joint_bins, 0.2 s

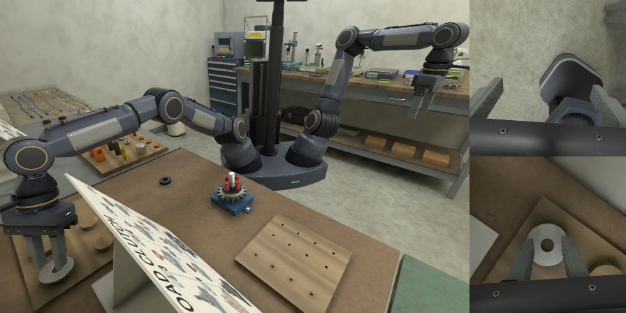R joints 34 46 -18 34 9 73 -37, 547 -642 57, 29 -5 -96, -18 -98 0, 34. L joints 2 -14 -15 92 -23 94 8, 272 419 222, 0 0 -100, 48 -88 0, 110. Torso joints 420. Base. Camera 893 -303 464, -86 13 -49, 15 99 -1

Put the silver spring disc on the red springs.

128 129 128 127 128 129 128 159 128 128 128 128 128 128 128 255 128 128 128 128
